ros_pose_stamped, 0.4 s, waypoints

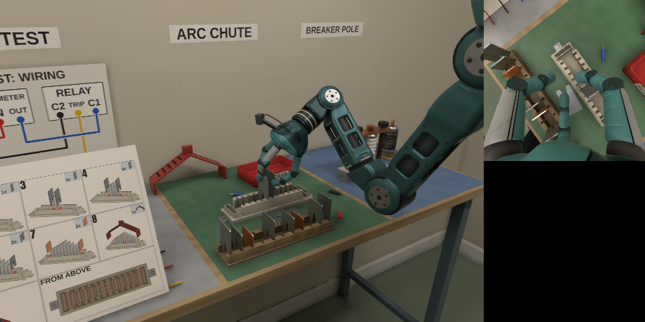R 501 59 985, 41 29 -86, 7 -96 -29, 39, tips 0 -26 153, 25 15 152, -25 14 152. Base. Camera 41 744 1361, 57 -73 -38, -79 -62 -1
pose: {position: {x: 0.5009, y: 0.0592, z: 0.9853}, orientation: {x: -0.965, y: -0.002, z: -0.215, w: 0.149}}
gripper: {position: 0.0389}
thumb: {thumb_x: 0.0000, thumb_y: -0.0257, thumb_z: 0.1525}
index: {index_x: 0.0252, index_y: 0.0146, index_z: 0.1521}
middle: {middle_x: -0.0246, middle_y: 0.0142, middle_z: 0.1522}
base: {forward: 0.0000, left: 0.0000, turn_left: 0.000}

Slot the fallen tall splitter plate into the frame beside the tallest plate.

pose: {position: {x: 0.4917, y: 0.0710, z: 0.9553}, orientation: {x: -0.971, y: -0.051, z: -0.227, w: 0.049}}
gripper: {position: 0.0252}
thumb: {thumb_x: 0.0000, thumb_y: -0.0175, thumb_z: 0.1525}
index: {index_x: 0.0191, index_y: 0.0113, index_z: 0.1521}
middle: {middle_x: -0.0184, middle_y: 0.0109, middle_z: 0.1522}
base: {forward: 0.0000, left: 0.0000, turn_left: -0.001}
